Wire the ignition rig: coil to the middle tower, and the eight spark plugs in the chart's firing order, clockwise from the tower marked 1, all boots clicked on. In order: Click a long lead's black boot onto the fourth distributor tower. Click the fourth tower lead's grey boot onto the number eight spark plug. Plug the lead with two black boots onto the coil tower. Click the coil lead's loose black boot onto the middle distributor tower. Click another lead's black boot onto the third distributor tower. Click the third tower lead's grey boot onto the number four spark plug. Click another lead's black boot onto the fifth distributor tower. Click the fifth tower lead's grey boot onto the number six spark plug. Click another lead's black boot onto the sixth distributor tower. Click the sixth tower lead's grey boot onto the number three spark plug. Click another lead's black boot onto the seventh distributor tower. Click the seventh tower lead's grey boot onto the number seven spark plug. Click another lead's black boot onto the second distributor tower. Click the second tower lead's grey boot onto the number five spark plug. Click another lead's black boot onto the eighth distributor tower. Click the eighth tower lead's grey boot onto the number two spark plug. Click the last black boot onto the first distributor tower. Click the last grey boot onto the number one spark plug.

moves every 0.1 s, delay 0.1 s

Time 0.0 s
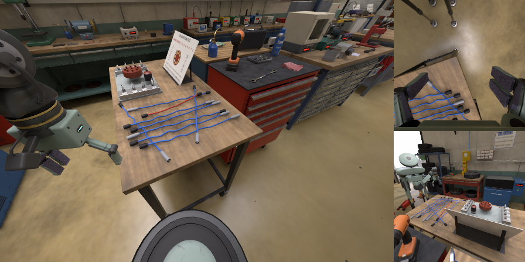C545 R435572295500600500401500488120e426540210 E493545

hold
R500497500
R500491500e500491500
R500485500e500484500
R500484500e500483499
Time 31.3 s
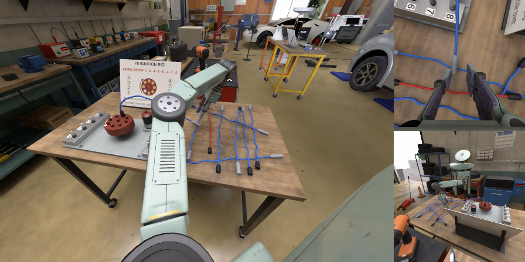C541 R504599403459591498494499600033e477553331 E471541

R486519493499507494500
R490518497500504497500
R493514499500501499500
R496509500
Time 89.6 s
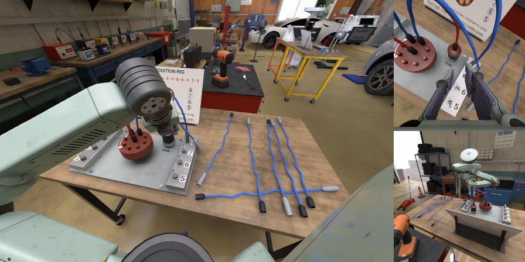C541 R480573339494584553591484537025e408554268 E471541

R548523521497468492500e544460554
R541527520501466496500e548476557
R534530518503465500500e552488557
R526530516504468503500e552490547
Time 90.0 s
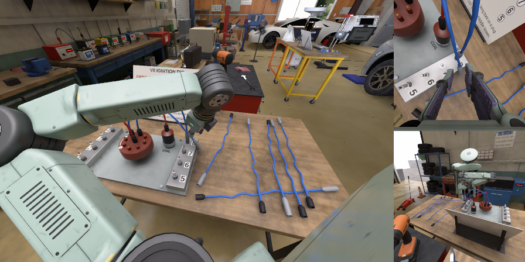C541 R501583347479588542561479576025e428537293 E471541

R518527512504472505500
R510519507502480505500
R505512504501488503500
R503506502
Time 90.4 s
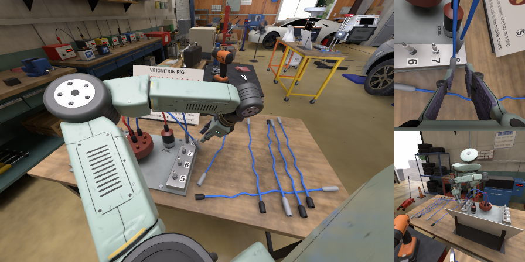C541 R509594353457584532527478594025e448533310 E471541

R501502501500499500500
R500500500
hold
R499500500499500501508
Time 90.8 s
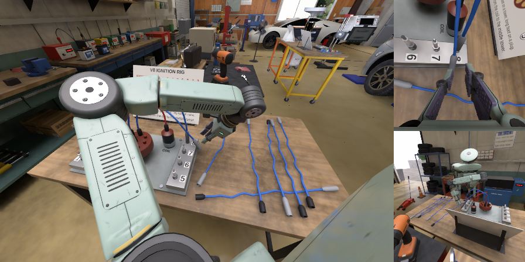C541 R510596353454584530522478595025e451533312 E471541

R497501499497500505500
R493503499493499511500
R489507499490499516500
R487510499490500517500
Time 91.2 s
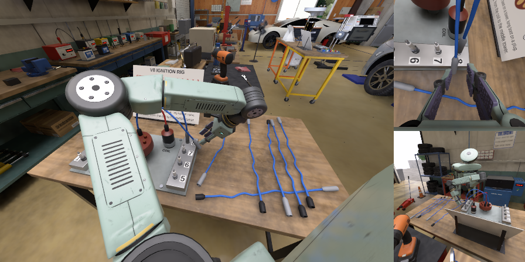C541 R508596353447581525523485596033e454532313 E471541

R486512500493500511500
R488513502497500505500
R492510502
R497506501
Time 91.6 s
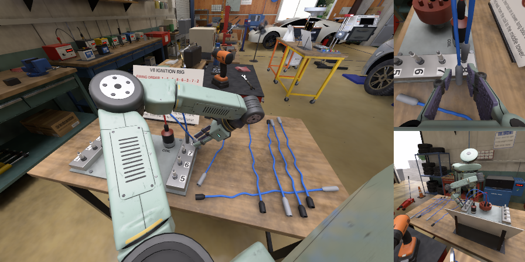C541 R502601353434573517524500597033e459534317 E471541

R499502500
hold
hold
R500500500500500500467
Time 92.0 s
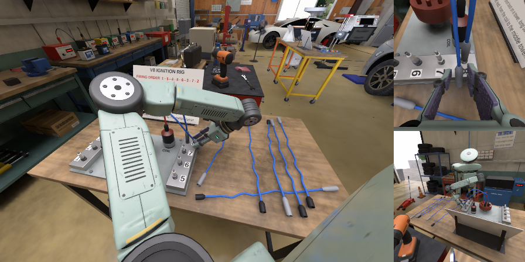C541 R501603353434573517524500597033e458535317 E471541

hold
hold
hold
hold
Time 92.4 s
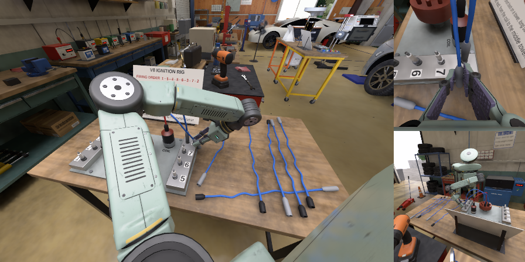C541 R501603353434573517524500597017e458535317 E471541

hold
hold
R500497500
R498491500
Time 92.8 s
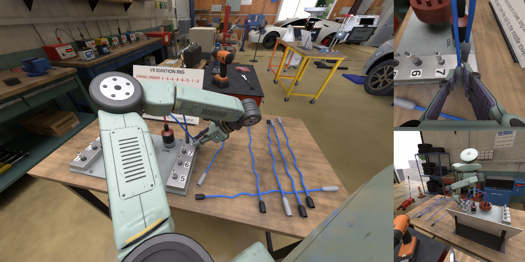C541 R501603353434573517524500597016e458535317 E471541

R496483501
R495476501
R496477501
R496483501
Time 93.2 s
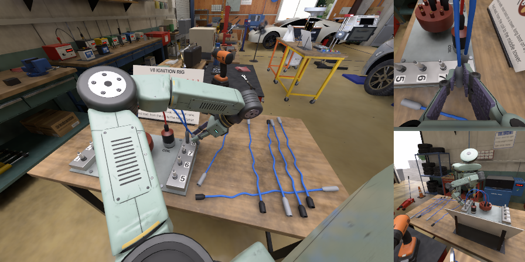C541 R499594354434573517525500597016e457530313 E471541

R497490501
hold
R500499500
hold
hold
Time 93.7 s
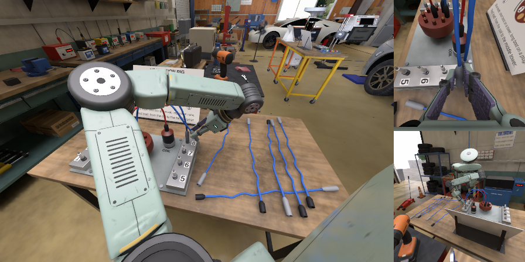C541 R499591354434573517524500597016e456529312 E471541

R500497499500503499500
R500493498500507498500
R498484495500514496500e479496484
R497476491500522493500e465496473
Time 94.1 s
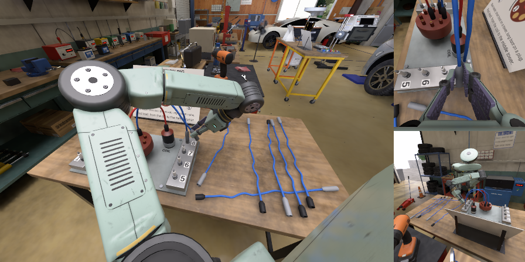C541 R499589353437574522532499595016e455528310 E471541

R494469488499528491500e454500464
R492466485498532492500e449510461
R489464483498534493500e447522461
R484463482498535495500e450532463
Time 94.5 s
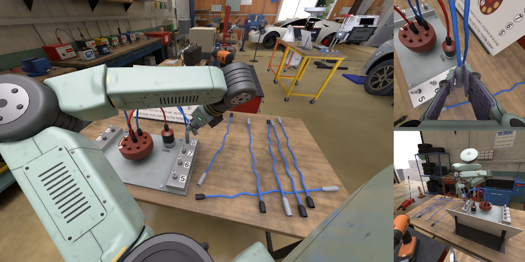C541 R496574347462581545570494571016e436529295 E471541

R478462480498536497500e453538461
R472463478500536499500e458533448
R466465476503534501500e464529438
R461465475505534502500e469533436
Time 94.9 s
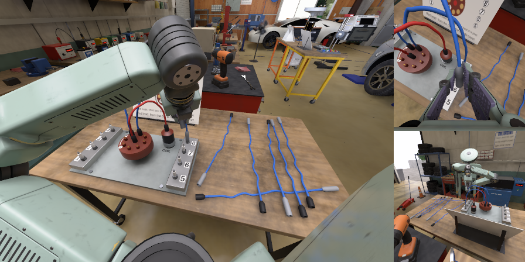C541 R486558337493582557597492525016e415543276 E471541

R456468475507532501500e475546449
R451472476509530501500e481551453
R449478479511526500500e488553465
R446481481513524499500e493553471
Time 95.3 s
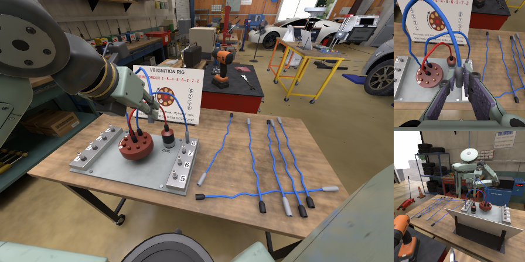C541 R466544326519574564597494477016e404561251 E471541

R442485485514522498500
R440490489513519496500e501543489
R441497495512516495500e502532485
R440502500511514494500e503527491
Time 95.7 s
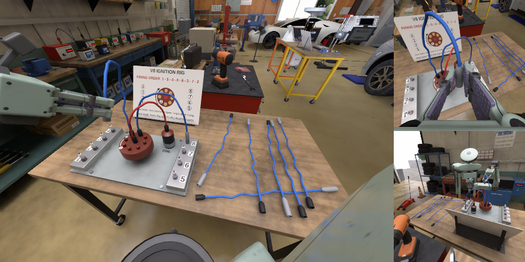C541 R440539319544558568585498447016e403584242 E471541

R441508507510512494500e502519502
R444514516508510494500e502513502
R449520525506507494500
R454524532505505494500
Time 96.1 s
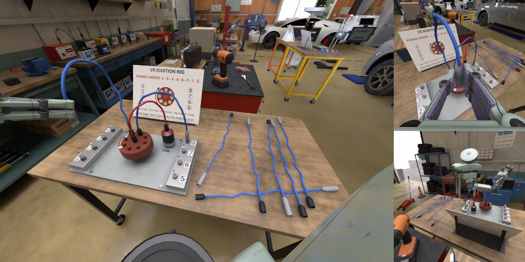C541 R415542323561544567574500433016e404592241 E471541

R462529539504503495500
R468532545503502496500
R475533549503501496500
R481533552503500497500
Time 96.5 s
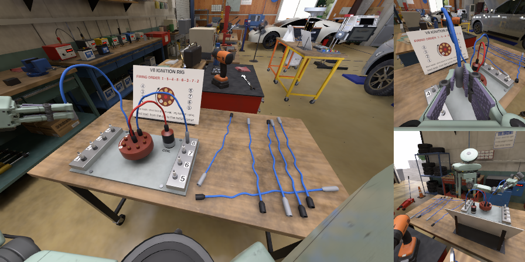C541 R398554340567534565570499428016e404595252 E471541

R486534555503499497500
R491534555502499497500
R495534552502500497500
R498533546502500498500
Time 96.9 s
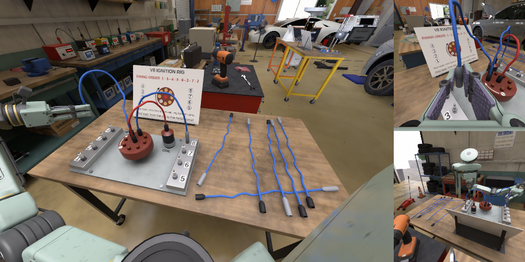C541 R392568363569528566569500428016e407596266 E471541

R500531536502499499500
R501528522
R501522512
R501513505
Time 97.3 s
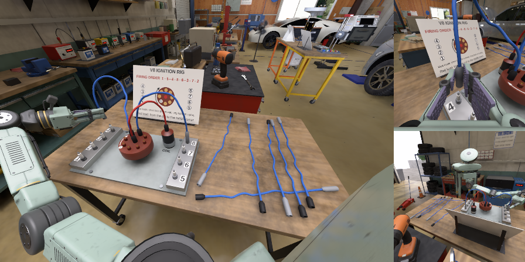C541 R391581375570525567569501428016e410597275 E471541

R501508502
hold
hold
hold
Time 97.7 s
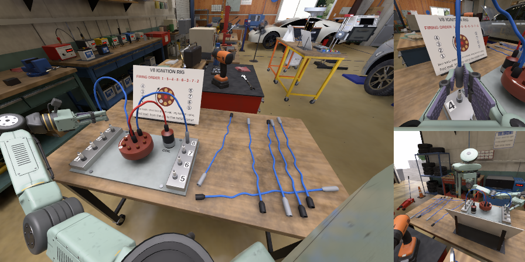C541 R391584376569525567570501428016e411599276 E471541

hold
hold
R501503500
R501507500
R500510500
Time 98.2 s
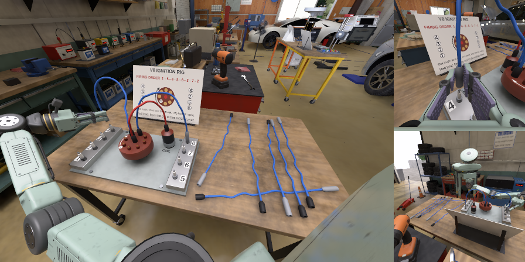C541 R392585376569525567570500428016e411599276 E471541

R500510500500501500500
R500510501
R501510501
R501511500499500501500
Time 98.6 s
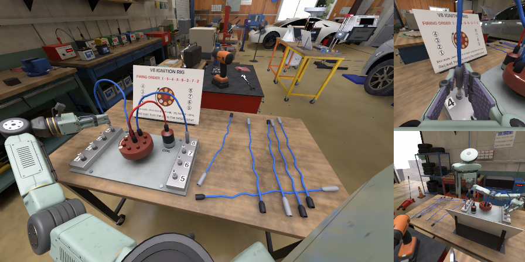C541 R392589376570525567569500427016e411601276 E471541

R501511500
R500511501499500501500
R500513501
R501516501
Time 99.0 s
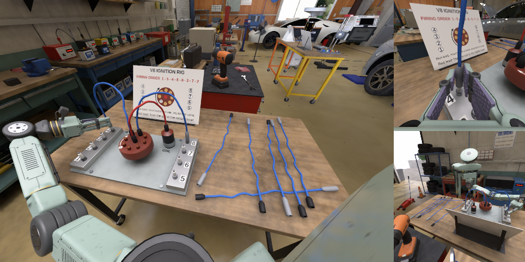C541 R392594376570527567569501427016e411603276 E471541

R501514501
R501513501
R501515502498500501500
hold
